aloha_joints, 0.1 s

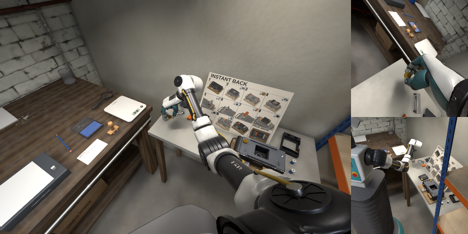R joints 40 15 75 46 -96 -55, 574 -253 973, 0 0 -100, 50 87 0, 12, tips 15 34 124, 24 62 125, 6 61 125, -10 42 56, -22 42 51. Torso joints 433. Base. Head -26 46. Camera 67 -39 1537, 63 -30 -72, -44 -90 0
[0.693, 0.264, 1.313, 0.799, -1.672, -0.968, 0.13, 0.015, 0.034, 0.124, 0.024, 0.062, 0.125, 0.006, 0.061, 0.125, -0.010, 0.042, 0.056, -0.022, 0.042, 0.051, 0.433, 0.000, 0.000, 0.000, -0.450, 0.798]

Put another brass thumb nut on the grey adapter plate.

[0.691, 0.266, 1.315, 0.801, -1.672, -0.967, 0.00, 0.017, 0.060, 0.113, 0.021, 0.047, 0.120, 0.006, 0.047, 0.119, -0.011, 0.042, 0.056, -0.021, 0.041, 0.051, 0.433, -0.001, -0.002, -0.007, -0.450, 0.798]
